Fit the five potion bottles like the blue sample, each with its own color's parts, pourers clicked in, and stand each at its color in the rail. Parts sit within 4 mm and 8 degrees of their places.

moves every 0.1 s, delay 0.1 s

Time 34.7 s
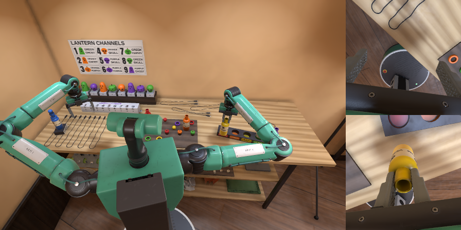C540 R589705471499600500594501466024e626677391 L364680469501600499587500550110e318641388

R564503508500504499500e501501490
R563504510501504499500e500500496
R559507510501503499500
R552509509500502499500
R537513507
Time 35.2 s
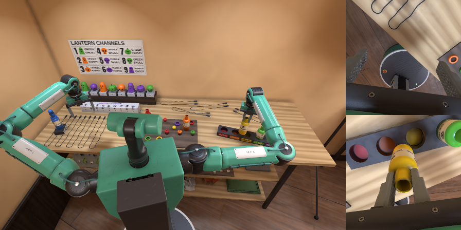C540 R623708475499600500591500459024e626677385 L364680469501600499587500550110e318641388

R520516504
R508510502
R501502500501500500500
hold
hold
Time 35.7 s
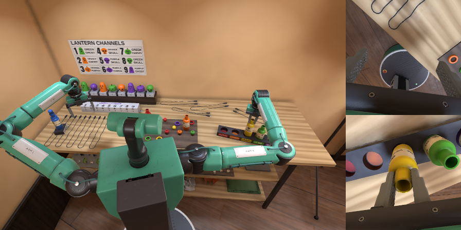C540 R632714477500600500591500459024e626677385 L364680469501600499587500550110e318641388

R499498500
hold
R499499499
R498501499
R497502499
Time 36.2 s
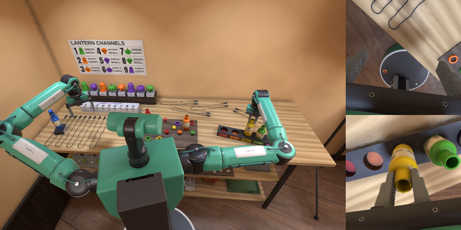C540 R632714477500600500591500459024e626677386 L364680469500600499587500550110e318641388

R498503499
R499504499
R499504499
R499504499
R499504499
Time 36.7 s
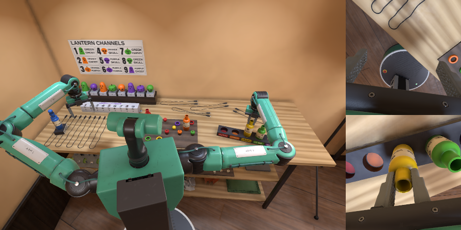C540 R631716477500600500591500459024e626677385 L364680469501600499587500550110e318641388

R499503499
R499503498
R499504498
R500504499
R500504499
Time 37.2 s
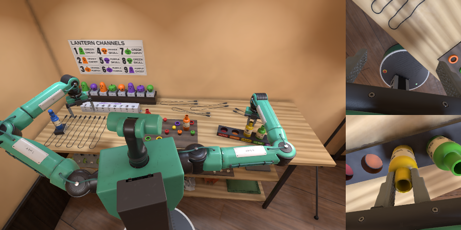C540 R631719477500600500591500459024e626676385 L364680469501600499587500550110e318641388

R499504499
R499504498
R499504499
R499502499
R500500499
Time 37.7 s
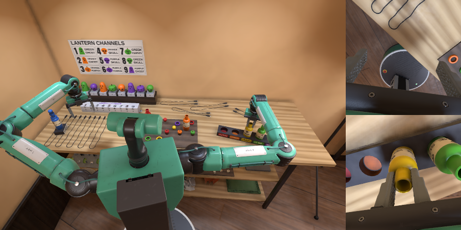C540 R631722477500600500591500459024e626676384 L364680468501600499587500550110e318641388

hold
hold
hold
R500499499
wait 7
R499499499500500500513
hold
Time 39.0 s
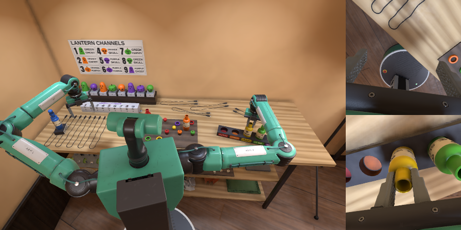C540 R631722477500600500591500459024e626676384 L364680469501600499587500550110e318641388

hold
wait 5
R499498498
R498498498
hold
hold
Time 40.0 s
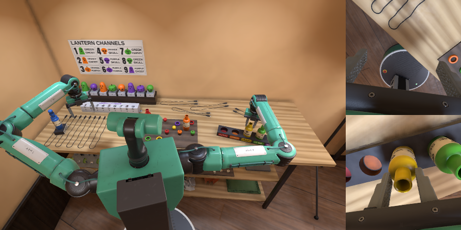C540 R631722477500600500591500459037e626676384 L364680469501600499587500550110e318641388

R499496499
R499486499
R499474499
R496466499
R489464501
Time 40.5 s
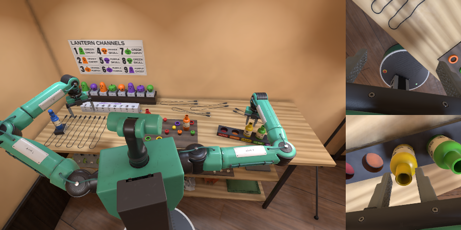C540 R631717477499600500591501459037e626676385 L364680469500600499587500550110e318641388

R473469505500498499500
R458477508500497499506
R446485510500495500500
R441491511500494500500
R439495512500493500500
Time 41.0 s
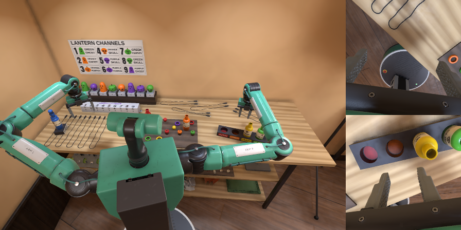C540 R614703481500600500593500463043e625676393 L364680469500600499587500550110e318641388

R438497512500493501500
R438499512500493501500
R439500511500493500500
R439501511500494500500
R438502512500494501500e483499542 Le500500500
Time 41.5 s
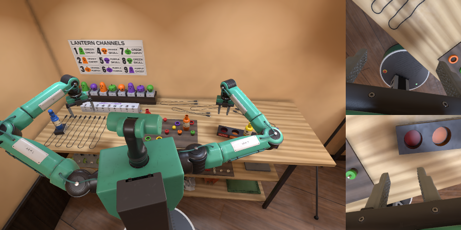C540 R581702488501600500597499475043e622677410 L364680469500600499587500550110e318641388

R438502512500493501500
R439502512500493500500
R439505511500493500500
R440506512500493501500
R443508511500494501500
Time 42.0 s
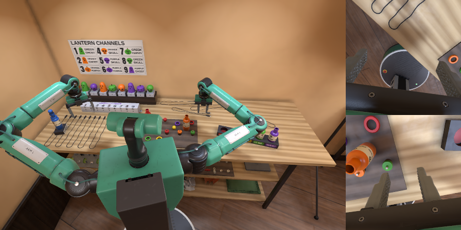C540 R547704496501600500599499487043e611677434 L363680469500600499587500550110e318641388

R448511509500496500500e471501536
R462514506501498500500
R477515504501499501500
R490510501
hold
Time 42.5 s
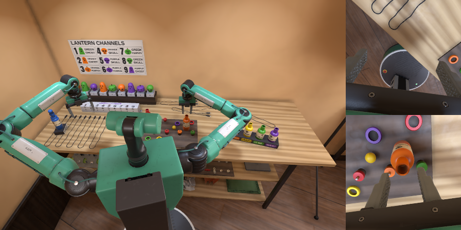C540 R524711501501600500600499494043e598678450 L363680469501600499587500550110e318640388

hold
hold
hold
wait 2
R501500499
hold
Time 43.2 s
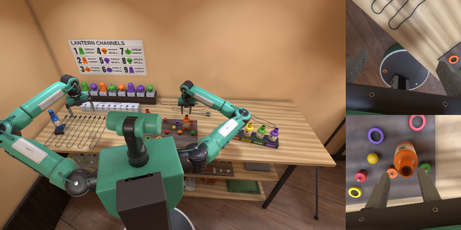C540 R523711501500600500600500494043e598679450 L363680469501600499587500550110e318640388

hold
hold
R502508499
R503516498
R503520498
R502518498
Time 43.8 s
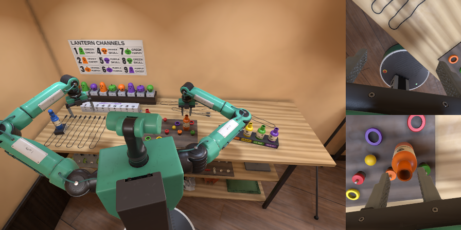C540 R524715501500600500600500494043e599680449 L363680468501600499587500550110e318640388

R501514498
R500508499
R500504499
hold
hold
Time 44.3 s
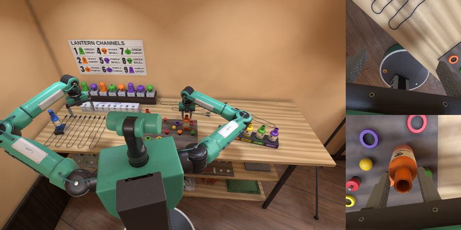C540 R524722501500600500600500494043e599682448 L363680469501600499587500550110e318640388

R500499499500500500460
R499499499500500500460
R499499499500500500460
R500499499500500500476
hold
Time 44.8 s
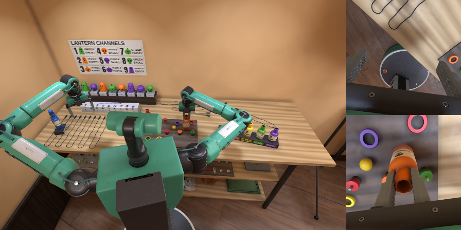C540 R524722501500600500600500494024e599683448 L363680469501600499587500550110e318640388

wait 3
R503486499
R508474498
R523470494500501500500
R538473492500502500500
R550479490500503500500
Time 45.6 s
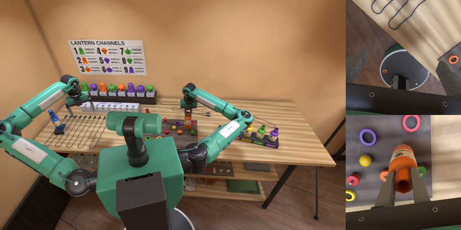C540 R529714500500600500600500494024e602680446 L363680469501600499587500550110e318640388

R556485489500503500500
R559490488500504500500
R559493488500504499500
R559495488500504499500
R559497488500504499500
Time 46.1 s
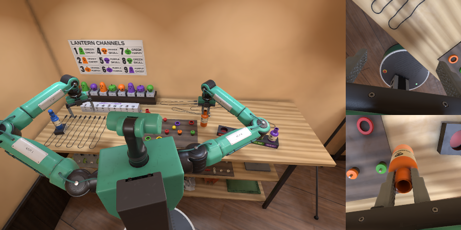C540 R559707494499600500599501488024e616678425 L364680468501600499587500550110e318640388

R559498488500504500500
R559499489500503500500
R558500489500503499500e509500469
R557502488500504499500e508501472
R553505489e507500475
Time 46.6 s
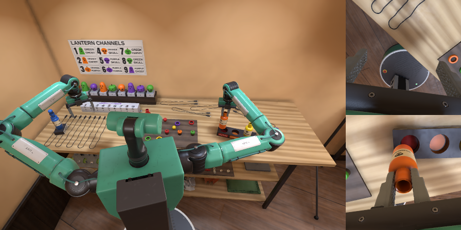C540 R591706488500600500598500481024e623676404 L364680468501600499587500550110e318640388

R546508490500502500500e505500480
R531512493
R517514496
R506509498
hold
